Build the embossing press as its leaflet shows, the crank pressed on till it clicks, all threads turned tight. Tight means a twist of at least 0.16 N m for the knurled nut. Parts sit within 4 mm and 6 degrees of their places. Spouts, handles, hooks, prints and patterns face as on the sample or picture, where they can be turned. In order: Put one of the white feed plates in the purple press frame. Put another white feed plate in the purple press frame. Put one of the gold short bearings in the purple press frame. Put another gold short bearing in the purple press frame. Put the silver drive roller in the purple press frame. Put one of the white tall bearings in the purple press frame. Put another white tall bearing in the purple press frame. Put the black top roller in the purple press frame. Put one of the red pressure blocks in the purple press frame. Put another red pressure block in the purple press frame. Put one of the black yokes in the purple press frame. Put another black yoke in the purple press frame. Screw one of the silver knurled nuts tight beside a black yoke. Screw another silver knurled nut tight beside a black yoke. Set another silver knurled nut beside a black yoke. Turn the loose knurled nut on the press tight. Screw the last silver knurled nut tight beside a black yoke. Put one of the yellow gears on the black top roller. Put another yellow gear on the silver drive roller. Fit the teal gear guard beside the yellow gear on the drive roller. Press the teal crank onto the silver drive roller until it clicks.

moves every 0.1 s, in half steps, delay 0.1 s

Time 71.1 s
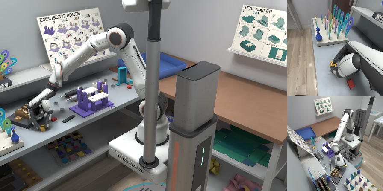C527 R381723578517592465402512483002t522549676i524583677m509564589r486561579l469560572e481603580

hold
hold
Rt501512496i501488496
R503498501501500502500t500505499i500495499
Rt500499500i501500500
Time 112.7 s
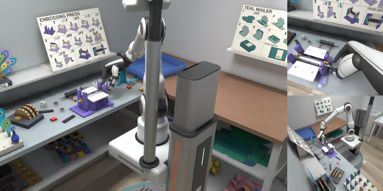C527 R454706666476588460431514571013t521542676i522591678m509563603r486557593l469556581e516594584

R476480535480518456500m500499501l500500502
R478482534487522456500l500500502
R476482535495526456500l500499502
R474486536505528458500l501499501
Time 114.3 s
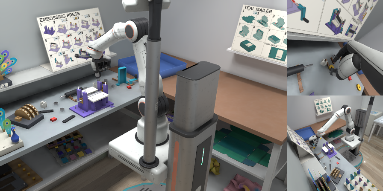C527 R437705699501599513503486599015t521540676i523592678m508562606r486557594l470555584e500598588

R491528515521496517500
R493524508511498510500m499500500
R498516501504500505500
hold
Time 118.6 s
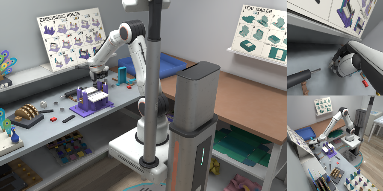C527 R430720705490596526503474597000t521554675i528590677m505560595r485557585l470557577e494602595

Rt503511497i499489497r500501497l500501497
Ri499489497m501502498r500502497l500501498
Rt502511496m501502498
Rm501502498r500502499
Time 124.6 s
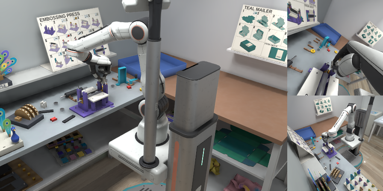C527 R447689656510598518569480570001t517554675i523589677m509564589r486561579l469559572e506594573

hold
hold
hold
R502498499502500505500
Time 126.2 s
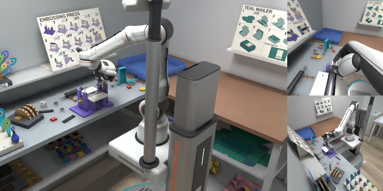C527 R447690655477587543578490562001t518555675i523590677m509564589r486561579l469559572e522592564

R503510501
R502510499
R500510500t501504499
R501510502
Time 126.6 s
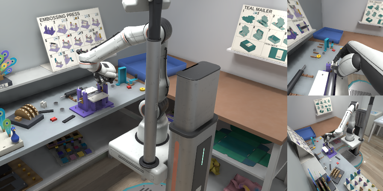C527 R447693655477587543578490562001t517554675i522589677m509564589r486561579l469559572e521592565

R501512502
R503512501
R502512499
R501510502
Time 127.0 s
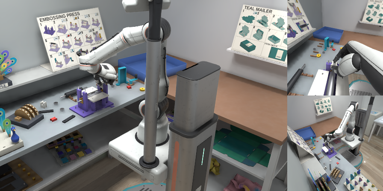C527 R447695655477587543577490562001t517554675i522589677m509564589r486561579l469559572e520592565

R501510502
R501510502
R500510500
R500510500
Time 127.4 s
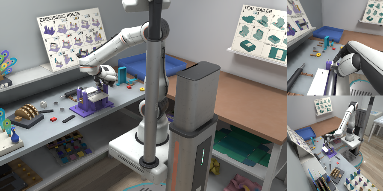C527 R447698655477587543578490562001t517554675i522589677m509564589r486561579l469559572e518592566

R501512502
R500500500t502506498i501495499
R500498500t502507498i501494499
hold
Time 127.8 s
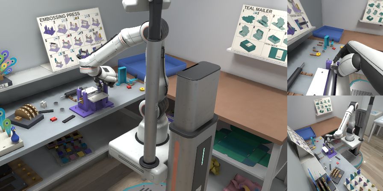C527 R447699655477587543577490562001t517554675i523589677m509564589r486561579l469559572e518592566

Rt501506498
hold
hold
R501500502t501508498i501492498
R501504502
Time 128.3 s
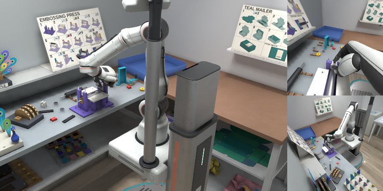C527 R447699655477587543578490562001t517554675i523589677m509564589r486561579l469559572e518592566

R501508502t501509498i501491498
R501512502498500501500t501511497i501489497
R501512502t501513496i502488496
R501498502500500500500t501514495i502487496
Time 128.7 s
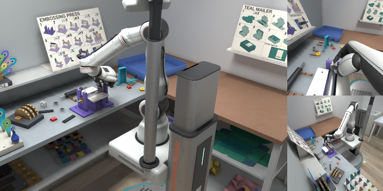C527 R447699655476588542578491562000t517554676i523588677m509564588r486561579l469559572e518592566

R499498503
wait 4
R500502500
R500506500
R500512500t500513495
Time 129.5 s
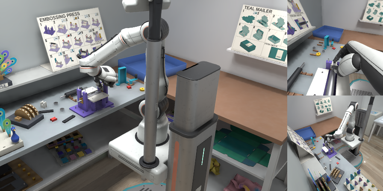C527 R447699655477587542578491562000t517555675i523588677m509564589r486561579l469559572e518592566

R500512500499500498500
R501500502500500500500
hold
hold
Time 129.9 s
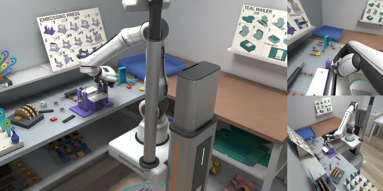C527 R447699655477587542578491562000t517554675i523588677m509564588r486561579l469559572e518592566

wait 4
R498504501
R498510501499500498500
R498512501
R500500500500500500500
hold
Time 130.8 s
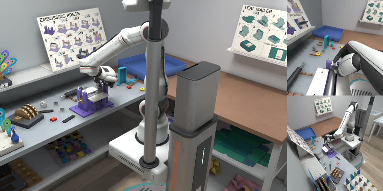C527 R447699655477588542578490562000t517555675i523588677m509564588r486561579l469559572e517592567

hold
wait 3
R499498503
R499494503500498500500
R501486502
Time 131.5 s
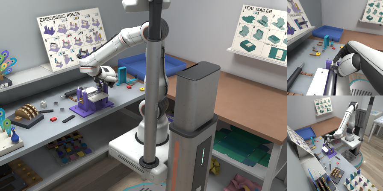C527 R447699655477588542578491562000t517555675i523588677m509564589r486561579l469559572e518592566

R500480500
R500476500
R500474500
R502474499
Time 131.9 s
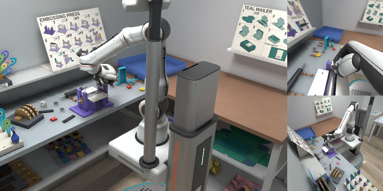C527 R447695655476588542578491562000t516555675i523588677m509564589r486561579l469559572e520592565

R502476499
R500476500
R500478500
R502484499
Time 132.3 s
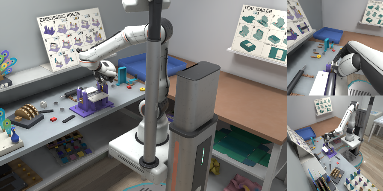C527 R447690655476588542578491563000t516555675i523588677m509564589r486561579l469559572e522592564

R503490501
R503494501
hold
hold
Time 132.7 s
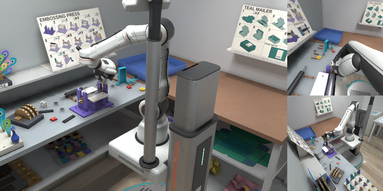C527 R447688655476587542577491563000t515555675i523588677m509564589r486561579l469559572e523592564

hold
R500498500
R500498500499506503500
R501500502498518510500
R502500504496520511500
hold
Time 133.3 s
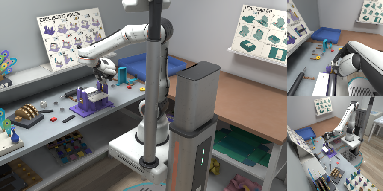C527 R447688655476587543583495556000t515555675i523588677m509564589r486561579l469559572e522592564

R503502501499504503500
R502506499
R502510499500500500500
R500512500
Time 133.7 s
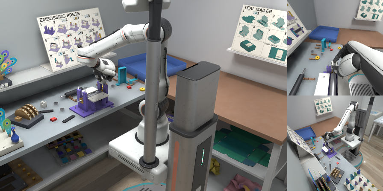C527 R447689655476587543584497554000t515555675i523588677m509564589r486561579l469559572e521592565

R501512502
R503512501
R503510501
R502510499
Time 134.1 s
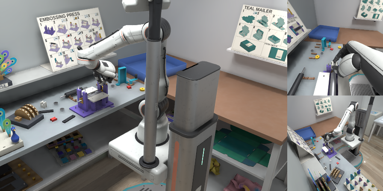C527 R447691655476587543584496554000t515555675i523587677m509564589r486561579l469559572e520592565

R503512501
R503512501
R501510502
R500510500
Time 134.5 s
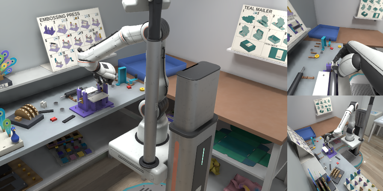C527 R447694655476587543584496554000t515555675i523587677m509564589r486561579l469559572e518592566

R503510501
R503510501
R503510501
R501512502
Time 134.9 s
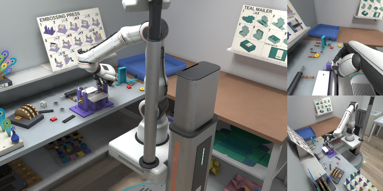C527 R447696655476587543584496554000t515555675i523587677m509564589r486561579l469559572e517592567

R501512502
R502510499
R503510501
R501512502
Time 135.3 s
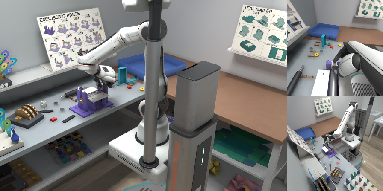C527 R447699655476587543584496554000t515555675i523587677m509564589r486561579l469559572e516592567

R500498500
hold
hold
R501500502
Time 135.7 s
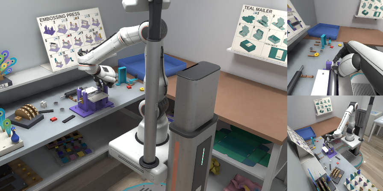C527 R447699655476587543584496554000t515555675i523587677m509564589r486561579l469559572e516592567

hold
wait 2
R501504502
R501510502498500501500
R501512502
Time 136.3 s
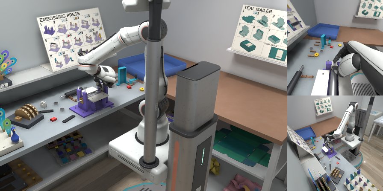C527 R447699655476587543584497554000t515555675i523587677m509564588r486561579l469559572e516592567

R501500502500500500500
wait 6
R499504503
R498508501
R498512501498502501500
